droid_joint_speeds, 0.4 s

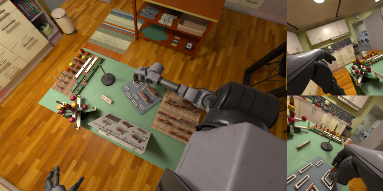R joints -8 26 94 30 -44 8, 455 -409 188, 8 14 -99, 99 -9 6, 19, tips 15 30 124, 22 64 125, 5 64 125, -11 40 66, -27 38 59. L joints -29 6 140 13 -43 10, 394 238 394, 49 -28 -82, -87 -9 -49, 96, tips 15 12 123, 26 -105 124, 5 -106 125, -16 -106 122, -40 -102 103. Torso joints 714. Base. Head -59 69. Camera 189 -48 1001, 19 -31 -93, -85 -52 0

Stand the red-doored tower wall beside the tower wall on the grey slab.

[-0.53, 0.11, 0.59, 0.32, -0.10, -0.56, 0.78, 0.000, 0.000, 0.000, 0.000, 0.000, 0.000, 0.000, 0.000, 0.000, 0.000, 0.000, 0.000, 0.000, 0.000, 0.000, 0.00, 0.00, 0.00, 0.00, 0.00, 0.00, 0.00, 0.000, 0.000, 0.000, 0.000, 0.000, 0.000, 0.000, 0.000, 0.000, 0.000, 0.000, 0.000, 0.000, 0.000, 0.000, 0.000, 0.000, 0.000, 0.000, 0.00, 0.00]
